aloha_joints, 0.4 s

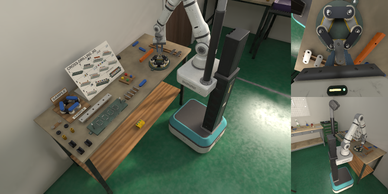R joints -9 23 129 -1 29 -122, 456 63 96, 1 -1 -100, 74 67 0, 29. Torso joints 540. Base. Camera -546 1135 1136, 51 -43 -75, -71 -70 -8
[-0.162, 0.395, 2.244, -0.014, 0.499, -2.133, 0.27, 0.540, 0.000, 0.000, 0.000]

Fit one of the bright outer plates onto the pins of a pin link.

[-0.330, 0.407, 2.233, 0.004, 0.499, -2.277, 0.18, 0.540, 0.000, 0.000, 0.000]
